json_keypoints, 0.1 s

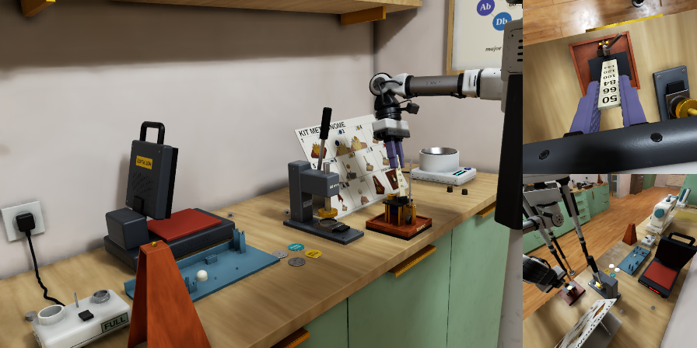R 719 -42 176, -37 3 -93, -44 87 21, 21. Camera -248 562 446, 95 -22 -24, -24 -97 -7
{"arm": {"points": [763.6, -46.0, 287.7, 728.0, -59.9, 172.1, 710.0, -24.0, 180.6]}}

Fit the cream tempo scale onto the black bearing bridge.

{"arm": {"points": [747.4, -48.1, 291.7, 718.2, -52.0, 175.0, 709.0, -34.0, 178.5]}}
